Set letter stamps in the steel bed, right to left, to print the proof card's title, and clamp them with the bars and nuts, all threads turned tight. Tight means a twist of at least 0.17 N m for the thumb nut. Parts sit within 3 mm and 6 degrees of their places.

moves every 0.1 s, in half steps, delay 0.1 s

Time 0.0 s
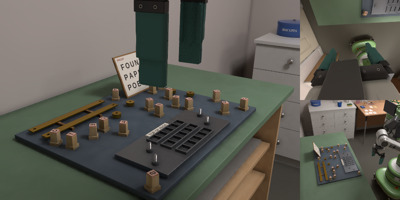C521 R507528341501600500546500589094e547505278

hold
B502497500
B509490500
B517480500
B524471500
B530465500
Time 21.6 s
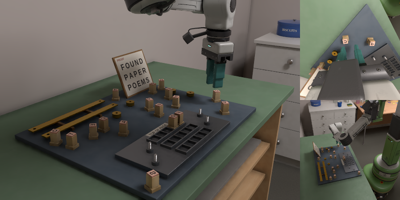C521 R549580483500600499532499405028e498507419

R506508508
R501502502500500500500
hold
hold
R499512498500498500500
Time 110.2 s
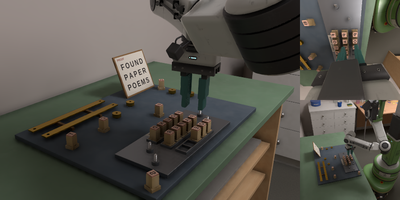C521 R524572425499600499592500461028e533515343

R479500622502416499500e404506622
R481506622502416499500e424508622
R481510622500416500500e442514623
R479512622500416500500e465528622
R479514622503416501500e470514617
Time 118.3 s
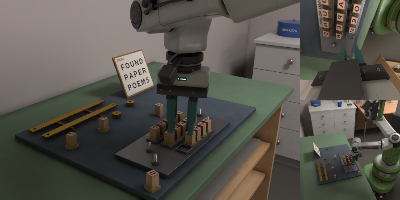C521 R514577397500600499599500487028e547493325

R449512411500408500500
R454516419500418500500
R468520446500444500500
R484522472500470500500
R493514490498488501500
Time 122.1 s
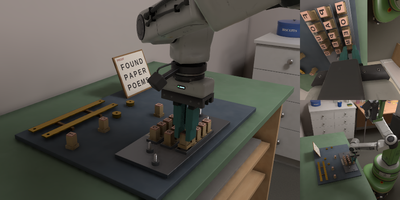C521 R519583405500600499581500442016e537495330

R500502500
R500504500
R500508500
R500510500
R500510500
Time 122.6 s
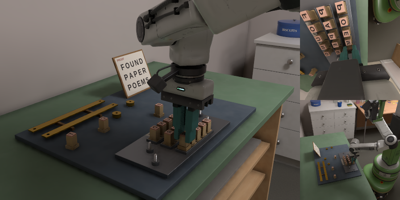C521 R519584405500600499581500442016e537495330

R502510499
R502506499
hold
hold
R502502499500500500512
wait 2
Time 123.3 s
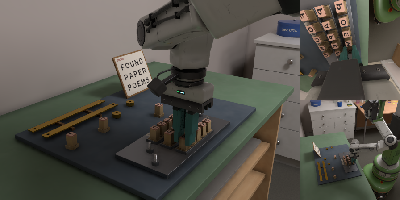C521 R519586405499600500581500442016e537496331

hold
hold
hold
R500490500
R500474500
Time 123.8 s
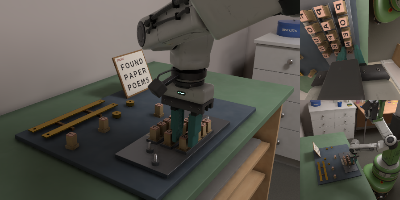C521 R519586405500600500581500442028e538496331

R493452503
R481426506
R455426517
R423450529
R398480537
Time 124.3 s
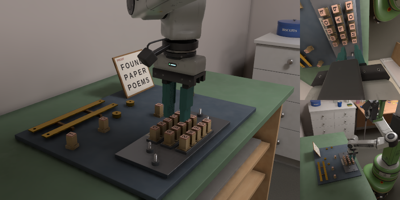C521 R512571408499600500581500442028e534488331

R391498540
R389510541
R389518541e438510564
R388524539
R388526539
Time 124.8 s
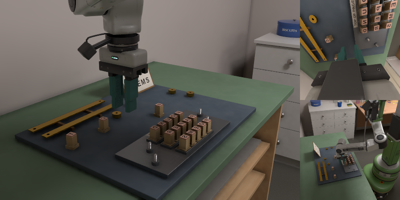C521 R483572419500600499581499442028e517489345

R390528539
R391528540
R395534539e456522584
R400540536499498503500e461520586
R422540525
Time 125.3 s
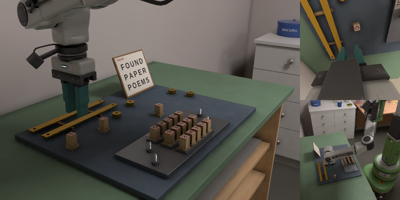C521 R455581429501600500582499442028e504495365

R454538515
R480528504
R494514501
hold
hold
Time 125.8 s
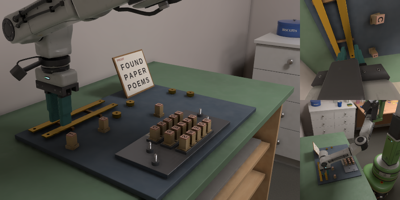C521 R446587432500600499582499443028e501500377

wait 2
R503510501500502500500
R504520500
R504526500
R502524499
R501516502
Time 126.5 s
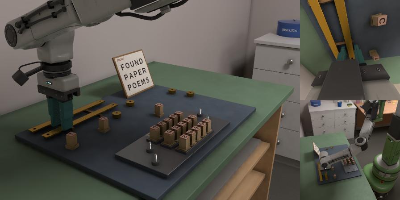C521 R447591432500600499582500442028e501502378

hold
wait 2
R502498499500500500472
hold
R499500498
hold
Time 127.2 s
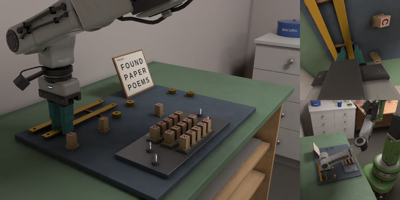C521 R447593432500600499581500442028e501503378

hold
hold
hold
hold
hold
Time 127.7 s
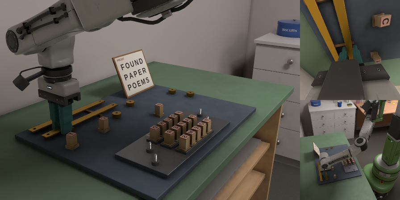C521 R447593432500600499581500442019e501504378

hold
R502490499
R504472498
R522458490
R554454474e517468434
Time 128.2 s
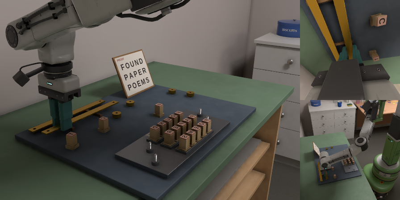C521 R447590432500600499581500442019e501502377

R578460460e529468416
R591472454e539478414
R598484454e547486417
R599488453e549486422
R598490454e552488428
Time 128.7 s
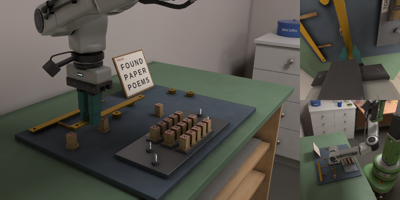C521 R469582421499600499581500442019e509496357

R599492453e557490430
R599494451e559490435
R599494451e563490438
R597498452e564488442
R596500454e566488445
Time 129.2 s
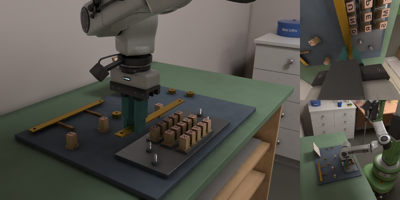C521 R495580408499600499581500442019e525493339

R579506461e556494458
R554512474e539502474
R528512488e519504489
R511506495
R502502499
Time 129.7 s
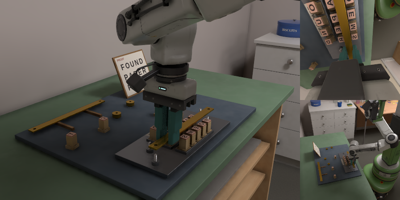C521 R510583401499600499581500442019e537492330

R500500500502500499500
hold
hold
R498500501
R497504499
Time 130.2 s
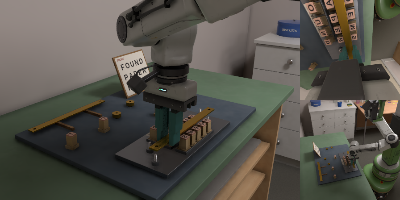C521 R510583401499600499581500442019e537492329

R500510500
R500514500
hold
hold
hold
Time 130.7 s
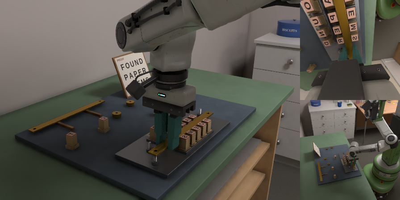C521 R509585401499600499581500442019e537493330

R500502500
R500506500
R500510500
R500510500
R500506500
hold
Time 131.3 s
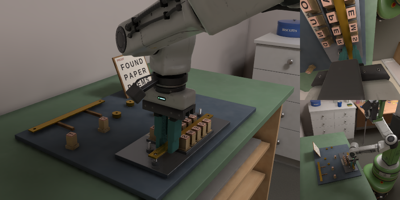C521 R509587400500600499581500442019e537495330

hold
R500506500
R500512500
R500512500
R502508499
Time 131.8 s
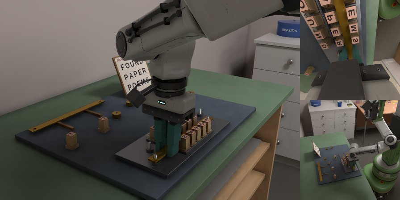C521 R509590401499600499581500442019e537496331

hold
hold
R500502500500500500510
hold
hold
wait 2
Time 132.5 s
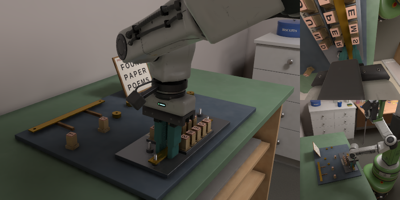C521 R509590400499600500581500442019e538496331

hold
R501496502
R501480502
R499460503500496500500
R487436516500476500500
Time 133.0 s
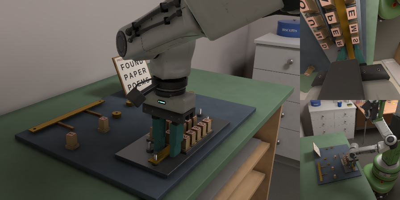C521 R509588401499600500582500442029e537496330

R472424536500452500500
R454440559500424500500
R441468576499402498500
R435490582501390497500e439556570
R436500584502388499500
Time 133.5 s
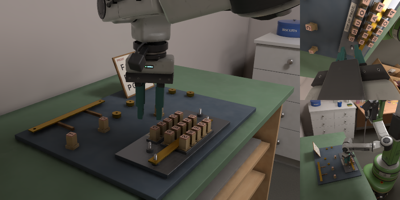C521 R499574414500600499600500501029e529498337

R436504584501388502500
R434508585500388500500
R433510583500388500500e456546589
R435512582501388502500e458538590
R435514582501388502500e463534592
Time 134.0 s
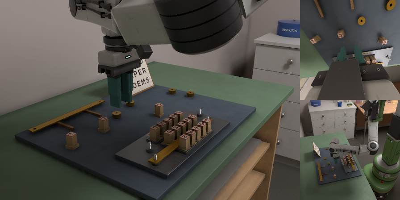C521 R481576436501600500551500586029e516512359

R433516583501388502500e468530597
R433518583501388502500e471524600
R433520583501390502500e474518601
R433522581501392502500e478510601
R437524575501400502500e481502597
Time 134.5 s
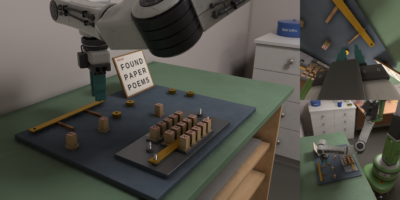C521 R465581459502600500453501588029e507519385

R456528554502428504500
R476530530502458504500
R488518512
R494506502501496502500
hold
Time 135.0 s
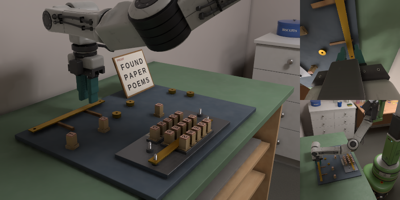C521 R457588469501600500418501558029e505521401

hold
R502508499
R504520500
R504526500
R502524499
R500514500
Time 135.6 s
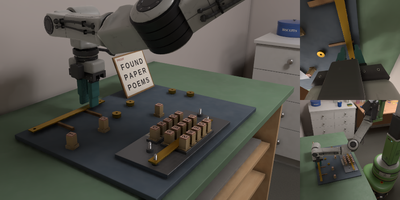C521 R457591469501600501418500558029e506522402

hold
hold
hold
R499498498500500500471
hold
hold
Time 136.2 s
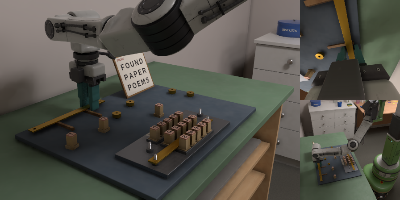C521 R457593468501600501418500558028e506523402

hold
hold
hold
R503492501
R504478500
R523464492
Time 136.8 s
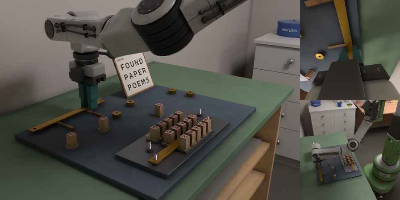C521 R457593468501600501418500558019e506523402

R552460480e510506448
R577466471e522516434
R588474466e531524435
R594484466e539530440
R596488465e542530445
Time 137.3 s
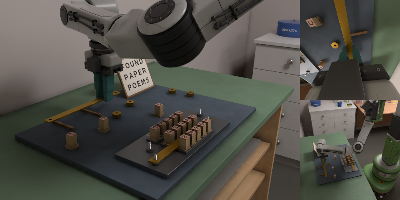C521 R471584463500600501418499558019e511526389

R596488465e543528449
R595490463e544526451
R595492463e542520451
R596492465e528500449
R596492465e526496450
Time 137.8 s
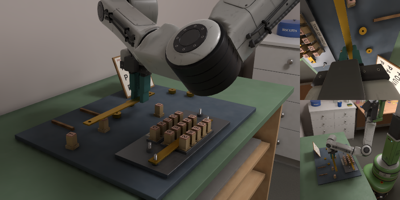C521 R496581454500600501418499558019e522533375

R596494465e520490450
R594496466e517484453
R592500465499500498500e523490457
R575506472
R547516482
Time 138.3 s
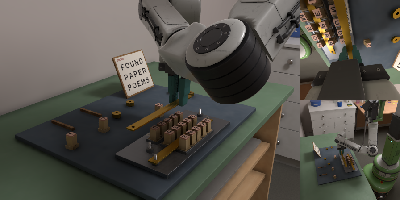C521 R521580445500600501418499558019e529531362

R523516492
hold
R502502499
hold
hold
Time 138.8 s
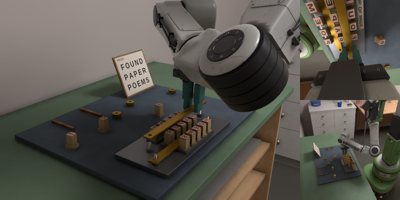C521 R527583442500600501418500558019e532532359

hold
R499500498
R499504498
R500510500
R500514500
hold
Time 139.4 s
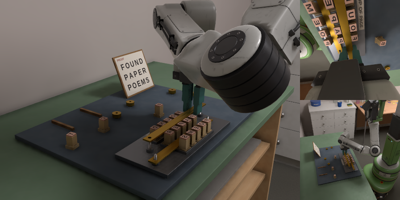C521 R527585442500600501418500558019e533532359

hold
hold
R500502500
R500506500
R500510500
R500510500
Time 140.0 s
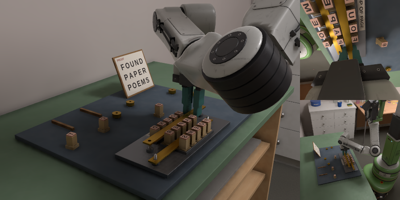C521 R527586442500600501418500558019e533533359

R500506500
hold
hold
R502506499
R502512499
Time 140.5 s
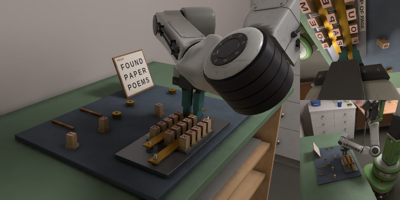C521 R527588442500600501418500558019e534533359

R500512500
R500508500
hold
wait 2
R500504500502500499514
hold
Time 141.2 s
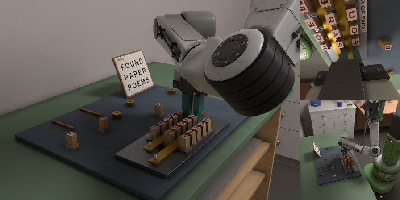C521 R527590442500600500418500558019e534533359

hold
hold
hold
hold
R501490502
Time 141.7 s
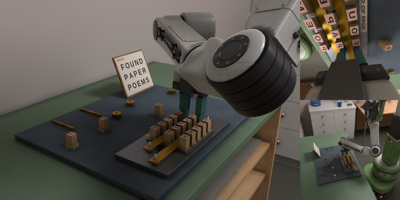C521 R527590442500600501418500558033e535534358

R501476502
R498464520500502500500
R492458551500504500500e460506559
R486466584500506500500e445512589
R484482605500506500500e445514611
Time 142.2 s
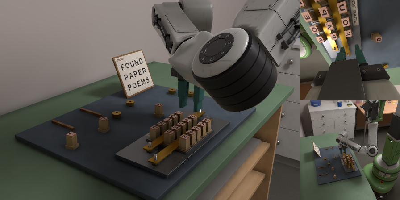C521 R526583449500600501420500559033e530534364

R482494615500506500500e453514618
R481500617500508500500e460506620
R482504619501508502500e466498617
R482508619501508502500e468490614
R482510615501506502500e475486609
